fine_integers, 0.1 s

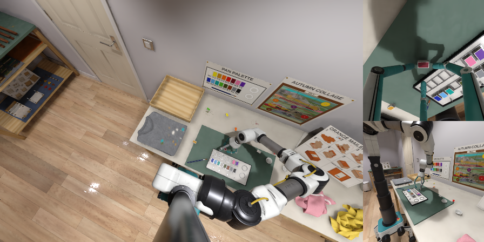R 371 -191 838, -17 17 -97, -96 -24 12, 51, tips 0 -32 200, 28 16 199, -27 16 199. Base. Camera 26 13 2039, 33 15 -93, 40 -92 -1
37141,-19086,83829,-24237,19145,3683,5086,0,-3199,19977,2755,1592,19949,-2741,1588,19930,0,0,0

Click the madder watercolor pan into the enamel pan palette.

37108,-19137,82710,-24318,19037,3702,4419,0,-2900,19977,2555,1492,19949,-2641,1488,19930,3,-4,1
